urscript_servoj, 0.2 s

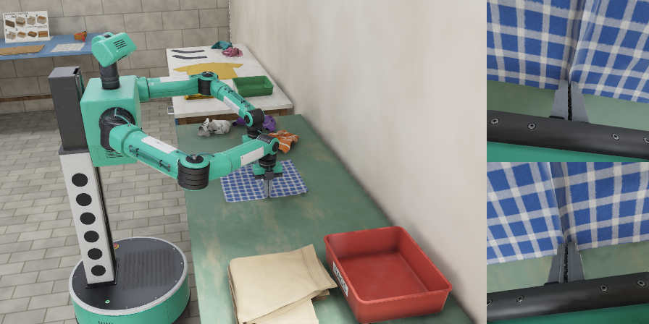R joints 81 51 -87 91 -97 86 -49, 634 -328 24, 0 -1 -100, 100 0 0, 2. L joints 90 8 -101 75 93 -79 -25, 641 -40 25, 1 0 -100, -100 1 -1, 2. Torso joints 546. Base. Camera 289 -1908 968, 14 88 -45, 98 -17 -3
servoj([1.4101, 0.8917, -1.5182, 1.5957, -1.6856, 1.5004, -0.8606]) # right
rq_move(250) # right
servoj([1.5756, 0.1400, -1.7661, 1.3006, 1.6183, -1.3799, -0.4291]) # left
rq_move(250) # left
set_torso([0.546])
set_base([0.000, 0.000, 0.0000])

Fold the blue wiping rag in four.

servoj([1.4462, 0.9005, -1.4979, 1.6135, -1.6712, 1.5370, -0.8460]) # right
rq_move(252) # right
servoj([1.6116, 0.1483, -1.7410, 1.3195, 1.6272, -1.4115, -0.4204]) # left
rq_move(253) # left
set_base([0.000, 0.000, 0.0002])
